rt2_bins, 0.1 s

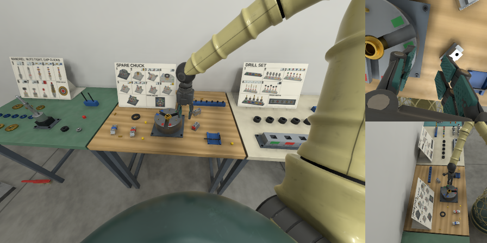R 625 -168 972, 0 0 -100, -45 -89 0, 45. Base. Head -15 45. Camera 128 -21 1425, 68 -18 -71, -26 -97 0

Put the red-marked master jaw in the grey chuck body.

0 123 117 120 128 127 109 145 128 128 128 128 128
